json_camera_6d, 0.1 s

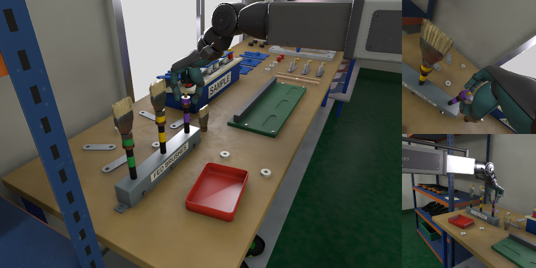R -38 -97 758, 0 85 52, -87 -25 42, 32, tips 15 24 122, 24 71 123, 6 71 123, -9 31 78, -18 32 70. Camera 480, 0 -85 -53
{"arm": {"position": [-0.038, -0.097, 0.758], "rotation": [-0.487, 0.460, -0.743, -0.873, -0.254, 0.416], "gripper": 0.032, "thumb": [0.015, 0.024, 0.122], "index": [0.024, 0.071, 0.123], "middle": [0.006, 0.071, 0.123], "ring": [-0.009, 0.031, 0.078], "little": [-0.018, 0.032, 0.070]}}

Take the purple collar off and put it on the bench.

{"arm": {"position": [-0.038, -0.096, 0.759], "rotation": [-0.487, 0.460, -0.742, -0.873, -0.253, 0.416], "gripper": 0.032, "thumb": [0.015, 0.024, 0.122], "index": [0.024, 0.071, 0.123], "middle": [0.006, 0.071, 0.123], "ring": [-0.009, 0.031, 0.077], "little": [-0.018, 0.032, 0.070]}}
